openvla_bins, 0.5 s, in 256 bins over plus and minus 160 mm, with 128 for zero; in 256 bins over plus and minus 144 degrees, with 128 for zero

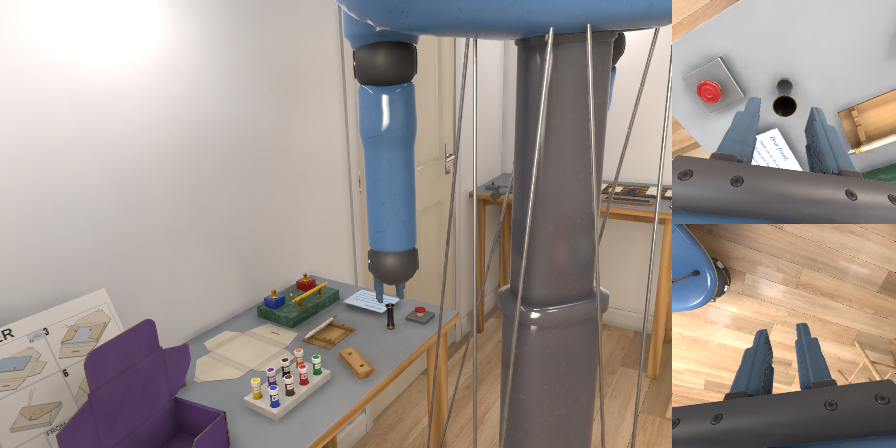R 570 41 1632, 7 95 30, 16 -31 94, 26. L 140 185 1406, 7 95 29, -96 15 -25, 46. Base. Camera 697, -7 -95 -30

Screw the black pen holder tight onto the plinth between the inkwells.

128 128 128 128 128 128 69 130 158 138 128 128 128 123 128 128 128
